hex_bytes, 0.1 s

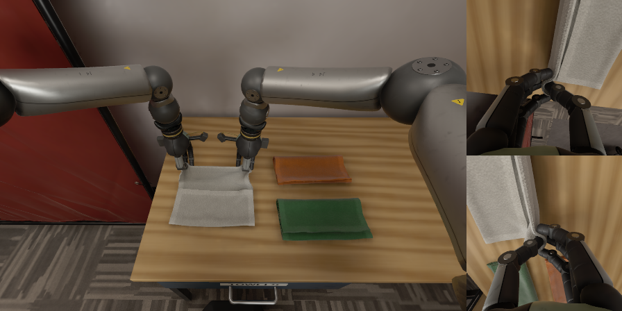R 40 558 443, -6 100 2, 8 -1 100, 1, tips 0 -9 144, 23 -2 144, 0 10 148, -23 -6 144. L -166 556 448, 5 100 2, 5 2 -100, 1, tips 0 9 144, 23 3 144, 0 -10 147, -23 8 142. Base. Head 0 49. Camera 1442, 0 75 66, 100 0 0

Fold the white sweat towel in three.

7FD7677E178B8467D2FFF8008008008008008008008008008008008007F38A37DF86A829820FFF800800800800800800800800800800800800800800800800800
